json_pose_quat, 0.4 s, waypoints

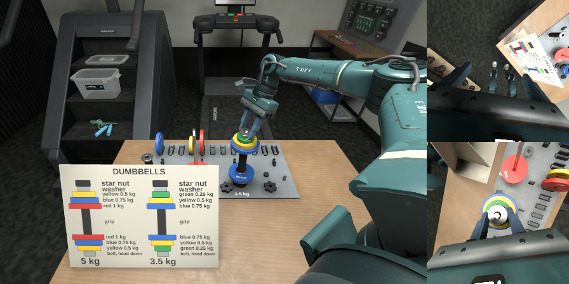R 481 -467 259, 2 36 -93, 99 -11 -2, 40. L 547 180 496, 0 0 -100, 0 -100 0, 110. Base. Head -36 39. Camera 99 -51 658, 63 -46 -63, -59 -81 0
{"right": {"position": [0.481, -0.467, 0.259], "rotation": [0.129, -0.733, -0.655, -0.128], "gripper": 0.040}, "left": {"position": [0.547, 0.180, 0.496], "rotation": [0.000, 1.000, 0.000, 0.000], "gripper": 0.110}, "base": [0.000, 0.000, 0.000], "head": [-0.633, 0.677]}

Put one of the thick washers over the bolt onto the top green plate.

{"right": {"gripper": 0.066}}
